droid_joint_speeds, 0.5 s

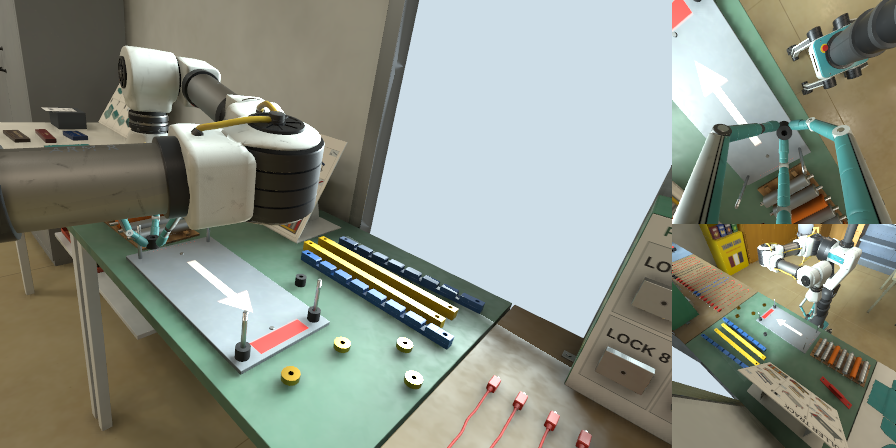R joints 99 12 -83 101 -85 98 142, 403 100 100, 0 -1 -100, -61 79 0, 18, tips 0 -14 199, 13 7 199, -15 8 199. Torso joints 280. Base. Camera 233 -589 453, 62 69 -38, 78 -61 16

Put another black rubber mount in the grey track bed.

[0.05, -0.38, -0.01, -0.39, 0.00, -0.01, -0.01, 0.98, 0.000, 0.000, 0.000, 0.000, 0.000, 0.000, 0.000, 0.000, 0.000, 0.000, 0.000, 0.000, 0.000]
